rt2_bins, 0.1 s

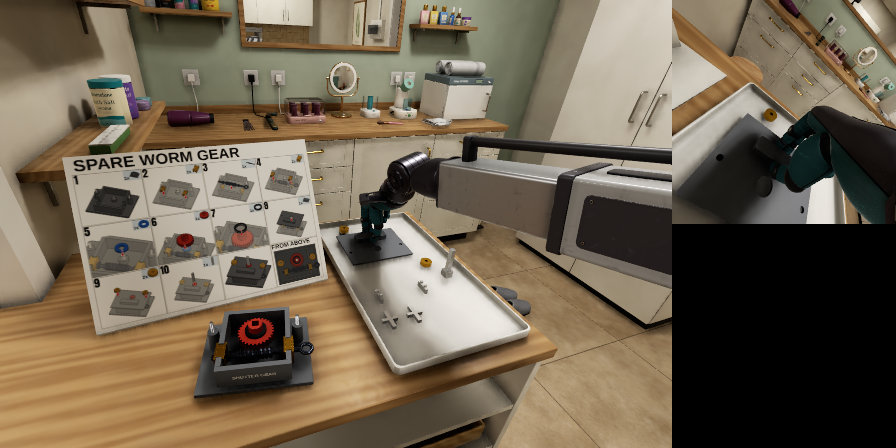R 667 415 874, 0 0 -100, 93 38 0, 17, tips 15 30 122, 23 62 123, 7 62 123, -9 29 71, -17 31 61. Base. Camera -37 476 1297, 87 3 -50, 6 -100 4

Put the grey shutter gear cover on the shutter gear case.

0 128 128 132 128 128 128 251 129 129 127 128 128 128 128 128 128 128 128 126 127 129 127 128 128 128
